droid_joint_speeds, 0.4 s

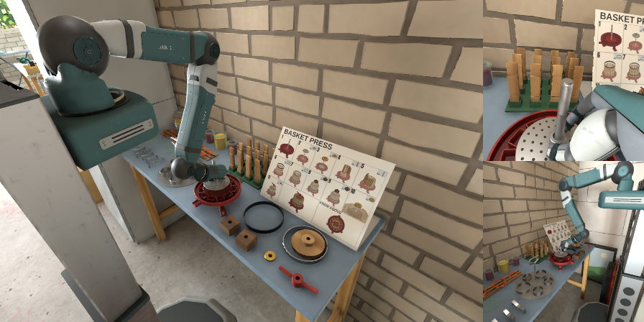R joints -2 94 119 -80 47, 401 49 927, 30 46 -84, 83 -55 0, 6, tips 15 33 124, 15 63 125, 7 45 63. Torso joints 989. Base. Camera -139 -568 1535, 63 55 -55, 62 -78 -7

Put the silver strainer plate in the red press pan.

[0.00, 0.24, -0.30, 0.06, 0.00, 0.95, -0.009, -0.049, 0.017, -0.008, 0.051, 0.017, 0.000, 0.000, 0.000, 0.000, 0.000, 0.000, 0.000]
